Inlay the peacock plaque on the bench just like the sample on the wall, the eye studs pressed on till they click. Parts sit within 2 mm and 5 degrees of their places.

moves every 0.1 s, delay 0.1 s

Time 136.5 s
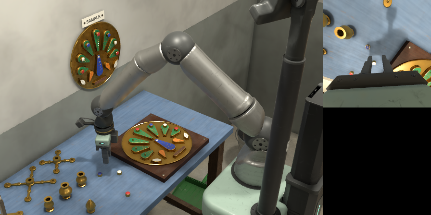C534 R448768566501600500506500600029e512645550

R487513486500496501500
R495509495
R499505499
hold
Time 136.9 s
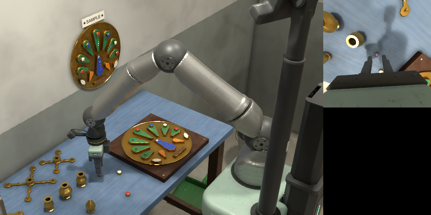C534 R443773560500600500500500600029e507650547

hold
hold
R500504500
R500509500
R499512499
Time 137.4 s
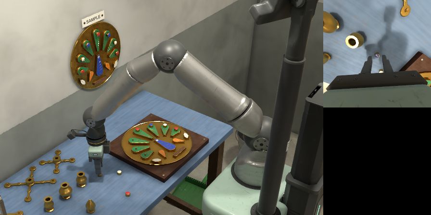C534 R443774560500600500501500600029e506651547

R499512500
R500510500
R500506500
R500503500
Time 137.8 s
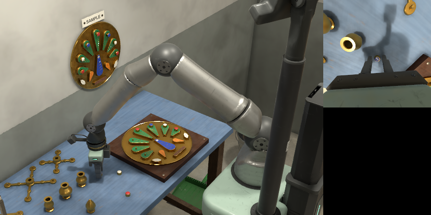C534 R443779560500600500501500600029e504654548

R500502500500500500471
hold
R500500500
hold
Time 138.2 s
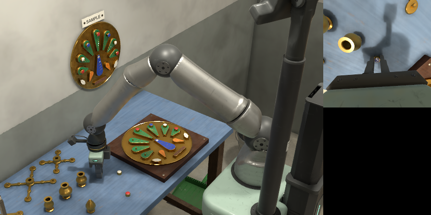C534 R443780560500600500501500600016e503655548

R500498500
R500493500
R501487502
R506479508
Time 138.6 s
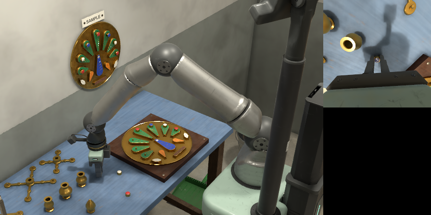C534 R443778560500600500501500600016e504654548

R512473517
R520473530
R527478541e522482516
R532487547e520486519
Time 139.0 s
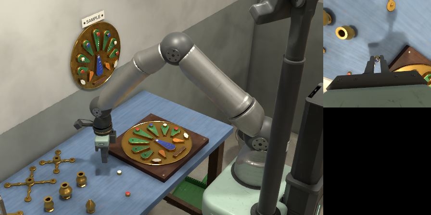C534 R450767570500600500501500600016e511646551

R534495549
R534500549
R532502546
R525505538
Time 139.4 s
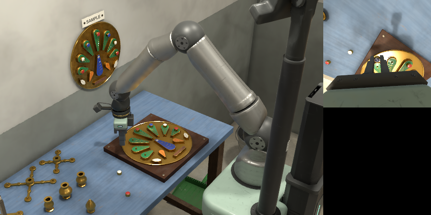C534 R465765592500600500501500600016e520641560

R519508528
R511508515500500499500
R504506506
hold
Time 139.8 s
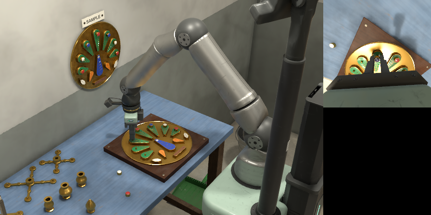C534 R472767602500600500500500600016e523642568

hold
hold
R500501500
R500502500
R500503500
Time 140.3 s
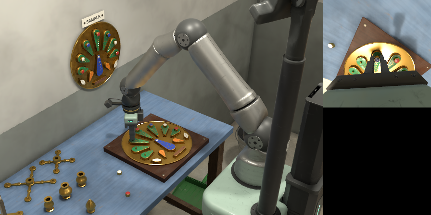C534 R472768602500600500500500600016e523643568

R500504500
R500505500
R500504500
R500503500
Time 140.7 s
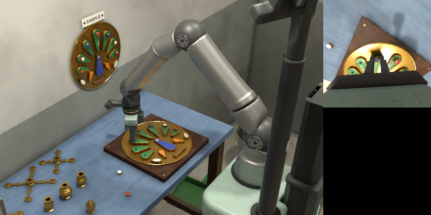C534 R472770602500600500500500600016e522644569

hold
hold
R500504500
R500507500
R500509500
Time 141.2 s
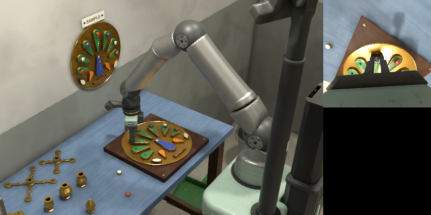C534 R472771602500600500501500600016e521644569

R500510500
R501511500
R501510500
R501506500
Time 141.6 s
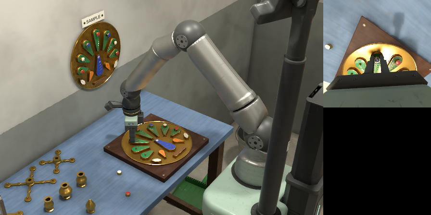C534 R472771602500600500500500600016e521644569

R501501500500500500510
R501500500500500500507
hold
hold
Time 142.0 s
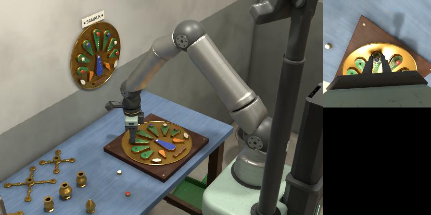C534 R472771602500600500500500600023e522644569

hold
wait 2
R500495500
R500490500
R500486499
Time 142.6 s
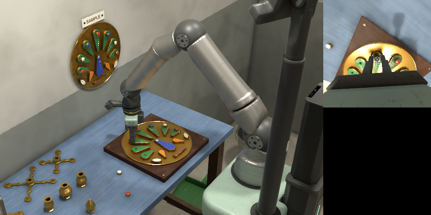C534 R472769602500600500500500600023e522644569

R499485496
R496490485500498500500
R492496473500497500503
R488500459500496500500
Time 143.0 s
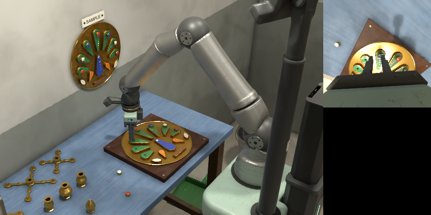C534 R471764598500600500499500600023e524640566

R486502448500495500500
R485506444500495500500
R485511445500495500500
R488515455500496500500
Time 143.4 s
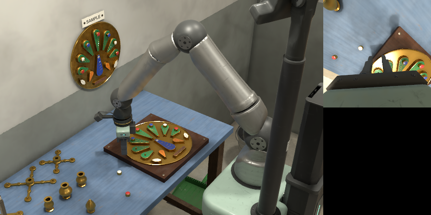C534 R465766575500600500492500600026e521639556

R492516467500497500503
R495513482499498500500
R498509493
hold
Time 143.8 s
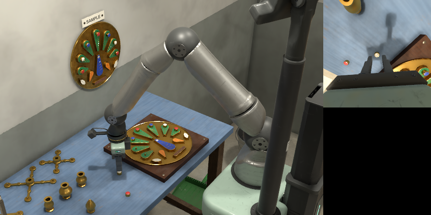C534 R461772563500600500487500599029e515642550

R500501500
hold
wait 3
R500505500
R500510500
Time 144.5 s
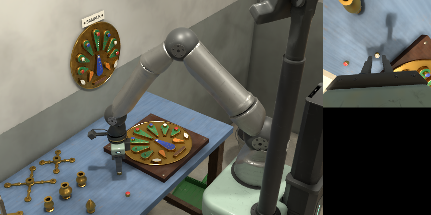C534 R461773563500600500487500599029e515642550

R499512500
R499511500
R500509500
R500507500
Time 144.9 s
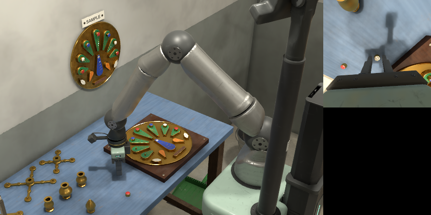C534 R461778563500600500487500599029e512645551

hold
R500501500501500500471
hold
hold
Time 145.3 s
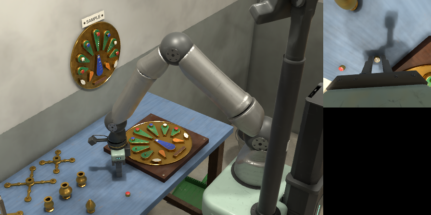C534 R461779563500600500487500599016e511646551

hold
R500499500
R500494500
R501487502
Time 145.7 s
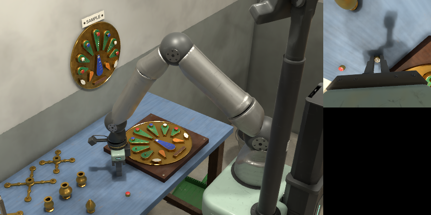C534 R461779563500600500487500599016e511646550

R505478508
R510473517
R517473530
R523478540
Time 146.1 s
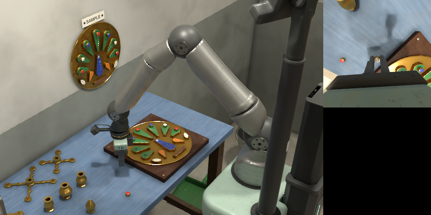C534 R464769568500600501487499599016e517641551

R524488543
R522498539
R516505528
R509507516
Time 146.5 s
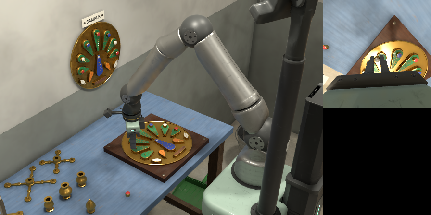C534 R474765586500600500487500599016e526637560

R503507506
R501506501
R500503500
R500501500
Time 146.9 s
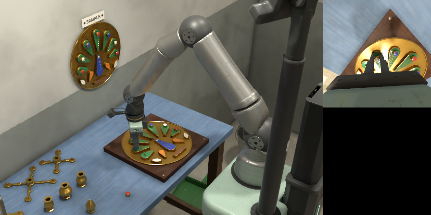C534 R476768588500600500487500599016e526638563

hold
hold
R500501500
R500502500
R500503500
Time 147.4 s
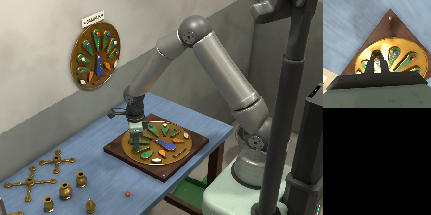C534 R476768588500600500487500599016e525638563

R500504500
R500505500
R500505500
R500503500
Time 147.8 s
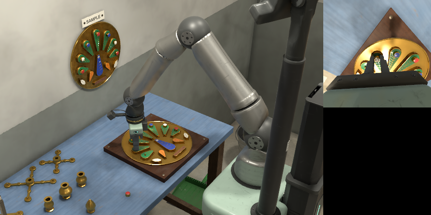C534 R476770588500600500487500599016e524639563

R500501500
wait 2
R500504500
R500507500
R500509500
R500510500
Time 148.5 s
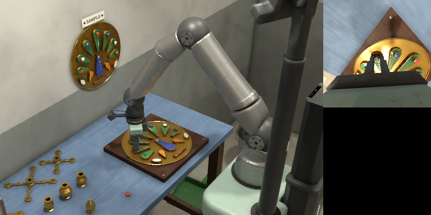C534 R476771588500600501487499599016e524640564

R500511500
hold
R500506500
R501502500499500499510e499501497
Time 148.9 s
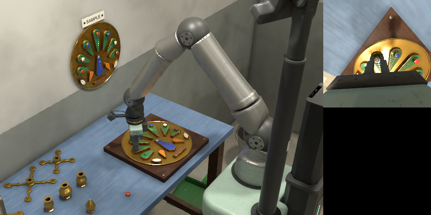C534 R476771588500600501487499599016e524640564

R501500500499500500507e499500497
R500500500500500500500e499499499
hold
R499500500
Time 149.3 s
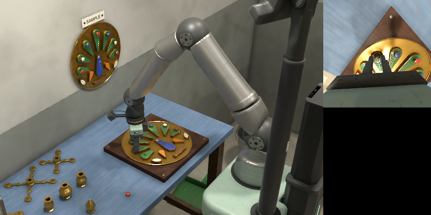C534 R476771588500600500488500599023e523640563

hold
hold
hold
R500495500
R500489500
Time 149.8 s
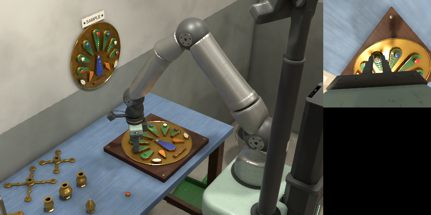C534 R476771588501600500487500599023e523640563

R500485499
R500486496500502500500
R498491485500509500500
R498496472500516500500
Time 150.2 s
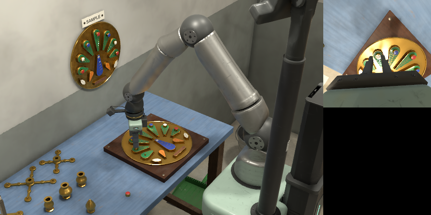C534 R476765587500600500491500600023e526637561

R496499457500523500500
R495500448500529500504
R494501442500532500500
R495501441500534500500
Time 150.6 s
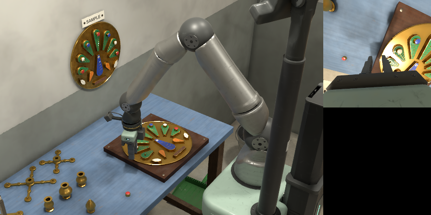C534 R474765567500600500529500596027e525634549

R495506441500534500500
R495511444500531500500
R496515455500525500500
R497516468500519500500
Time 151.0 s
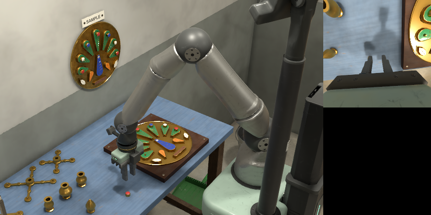C534 R471768542500600500570500571027e522634531

R498514482499511500500
R499509492
R500504499500501500500
R500501500
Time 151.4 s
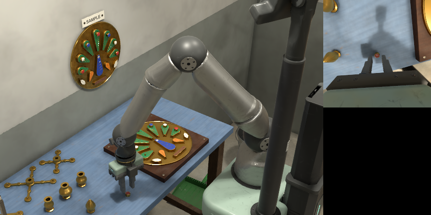C534 R471773535500600500579500561027e518638525

hold
hold
R500505500
R500509501
